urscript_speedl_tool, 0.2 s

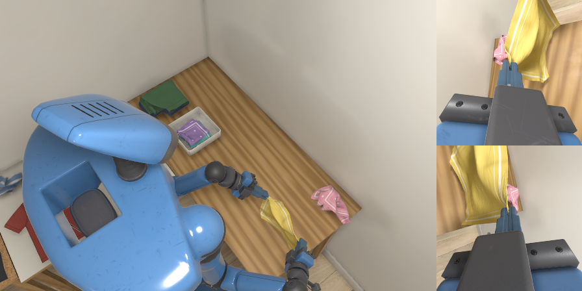R 234 1308 386, 25 51 82, 57 -76 30, 2. L 111 1286 566, 80 59 -15, -59 70 -39, 2. Base. Camera 2378, -4 85 52, 100 5 0

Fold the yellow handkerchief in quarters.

speedl(in_tool([-0.021, -0.010, -0.080, -0.05, -0.16, -0.35]), a=5) # right
rq_move(255) # right
speedl(in_tool([0.032, 0.056, 0.029, -0.08, 0.04, -0.12]), a=5) # left
rq_move(242) # left
set_base([0.000, 0.000, 0.00])
